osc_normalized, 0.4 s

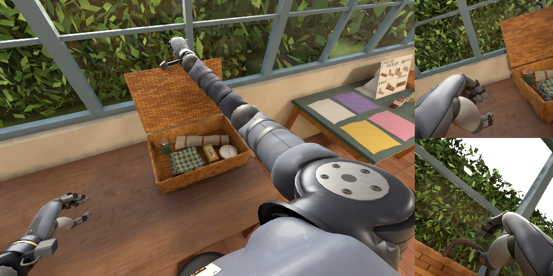R 870 -382 500, 79 -18 -59, 57 -12 81, 28, tips 15 26 124, 24 69 125, 6 68 126, -10 40 66, -21 39 60. L 470 172 282, 28 -45 -85, -94 8 -35, 30, tips 15 -24 124, 21 -70 126, 4 -69 125, -13 -70 122, -27 -72 109. Base. Head -35 48. Camera 115 -45 790, 55 -38 -74, -57 -82 0

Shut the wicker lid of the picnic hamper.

[0.089, -0.022, -0.071, 0.000, 0.000, 0.000, 0.42, 0.000, 0.000, 0.000, 0.000, 0.000, 0.000, 0.000, 0.000, 0.000, 0.000, 0.000, 0.000, 0.000, 0.000, 0.000, 0.000, 0.000, 0.000, 0.000, 0.000, 0.000, 0.38, 0.000, 0.000, 0.000, 0.000, 0.000, 0.000, 0.000, 0.000, 0.000, 0.000, 0.000, 0.000, 0.000, 0.000, 0.000, 0.000, 0.000, 0.000, 0.000, 0.000]
